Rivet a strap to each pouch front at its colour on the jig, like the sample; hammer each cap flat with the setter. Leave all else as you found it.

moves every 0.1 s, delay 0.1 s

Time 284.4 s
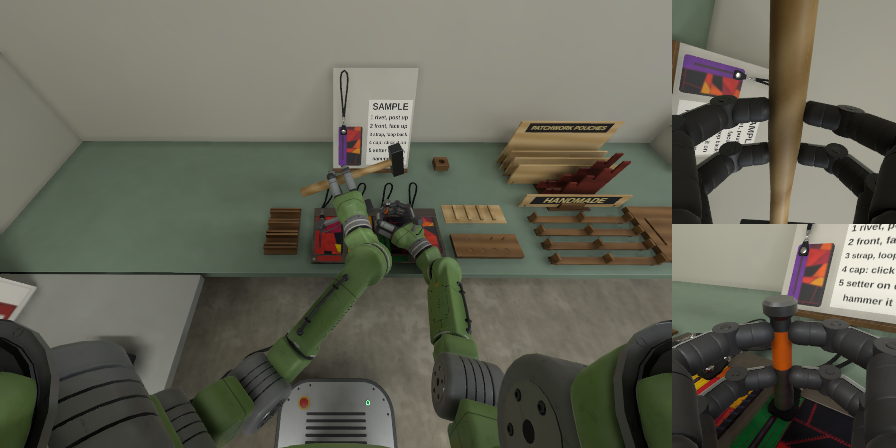C554 R539658380449499586586501551007t518487630i518510630m482511630r482487631e555625259 L504624374477502597477403497017t517518628i518485629m482486629r482517629e466638258 E500554

L500420500506500473500i493530476m492530479r493473479
L499481499501500494500i493529476m492532478r493474480
L499581498493500526500i493529475m493531478r493474479
L499540498497500511500i493530475m492527480r493470478
L500429500506501476500i493530475m492530479r493472478
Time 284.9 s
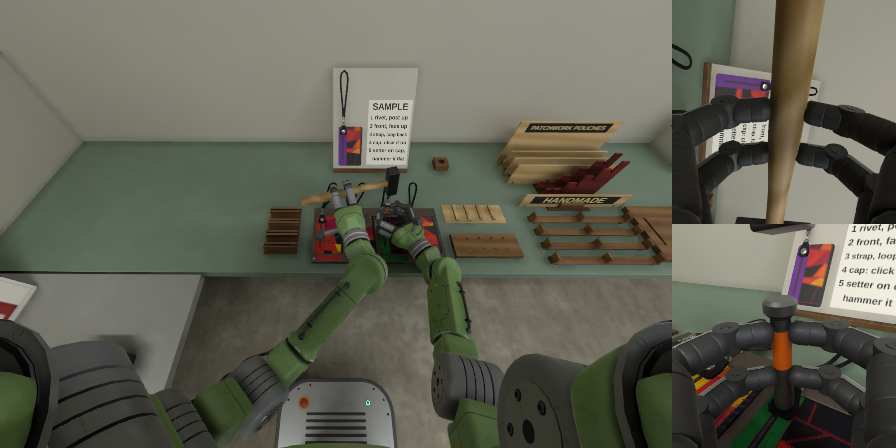C554 R539658380449499586586501551007t518487630i518510630m482510630r482487631e555625259 L504639374477504597493400502017t517518628i518485629m482484629r482516629e465640258 E500554

L499405499507501468500i493529476m492531478r493473479
L499427497505500475500i493529476m493531478r493473479
L499465498502500487500i493529475m492530478r493473478
L499487500501500495500i493529475m492530478r493473478
L499499500i493529476m492530479r493473479
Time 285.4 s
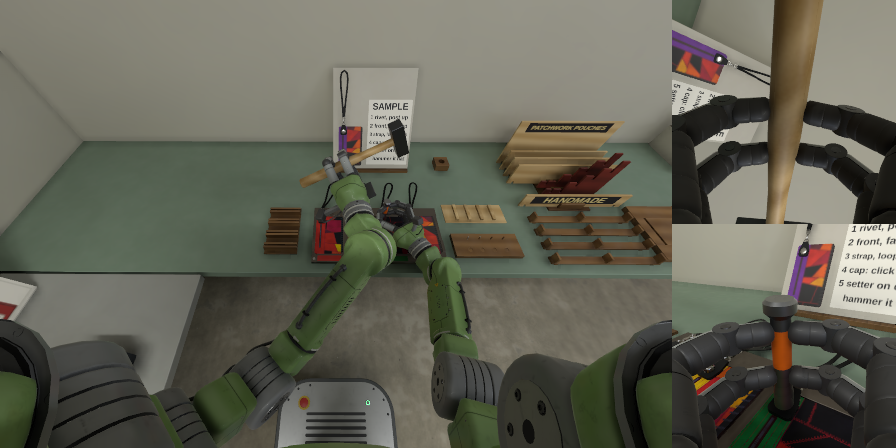C554 R539658380449499586586501551007t518487630i518510630m482510630r482487631e555625259 L504607373479503598457410494017t517518628i518485629m482484629r482515629e468635261 E500554

Li493529476m492530479r493473479
L500501499501500499500i493529476m492530479r493473479
L500510499500499502500i493529475m492530478r493473478
L501530499498499509500i493529475m492530478r493473478
L501586500494499528500i493529476m492530479r493473479
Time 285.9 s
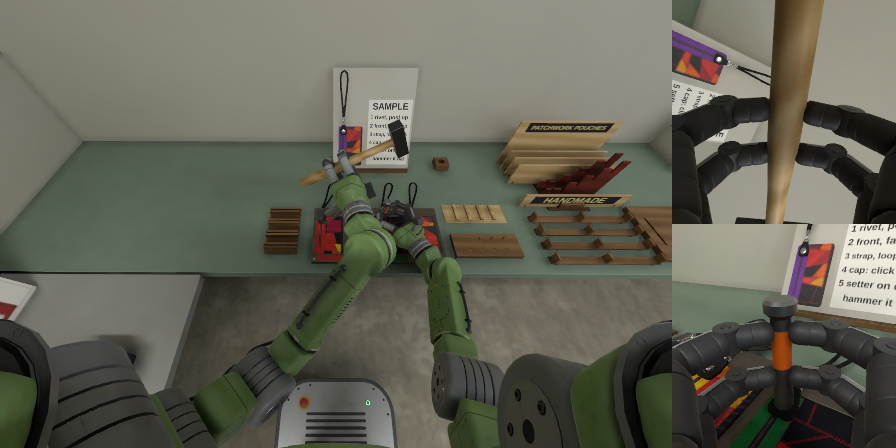C554 R539658380449499586586501551007t518487630i518510630m482510630r482487631e555625259 L504609373478503598459409493017t517518628i518485629m482484629r482515629e468636260 E500554

L500618500492500539500i493529476m492530479r493473479
L499524499499501507500i493529476m492530479r493472478
L500419499506501472500i493530476m492529479r493472478
L499480498500500493500i493529476m492532477r493474479
L499578498493500525500i493529476m493531478r493473479
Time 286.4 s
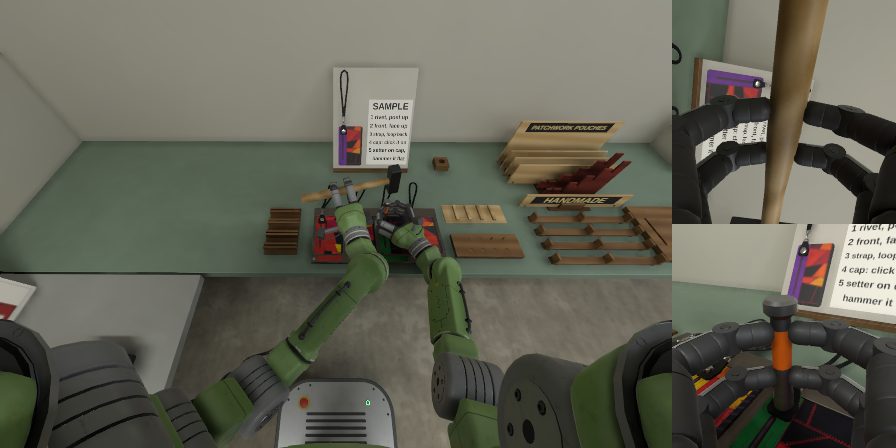C554 R539658380449499586586501551007t518487630i518510630m482510630r482487631e555625258 L504623373477502597475403496017t517518628i518485629m482483629r482515629e466638258 E500554

L499524499498500506500i493530476m492527480r493470478
Ri501485490m501485490r501516491 L500419501507500473500i493530475m492529479r493472478
L500481499501500493500i493529476m493532477r493474479
L499579497494500525500i493529476m493531478r493473479
L499524498498500506500i493530476m492527480r493470478
